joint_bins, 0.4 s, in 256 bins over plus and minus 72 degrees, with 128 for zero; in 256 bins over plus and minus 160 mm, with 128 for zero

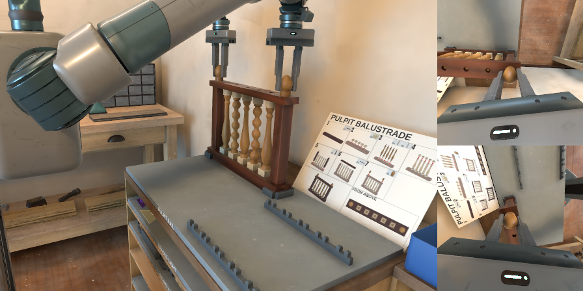R joints 124 10 -124 61 -48 86 151, 716 -87 367, 0 0 -100, -93 36 0, 36. L joints 110 35 -92 66 -79 105 -136, 717 312 366, 0 -1 -100, -20 98 -1, 36. Torso joints 752. Base. Camera 32 -869 497, 48 82 -30, 87 -50 3

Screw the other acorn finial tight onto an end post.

128 128 128 128 128 128 128 120 128 128 128 128 128 128 128 120 128 128 128 128
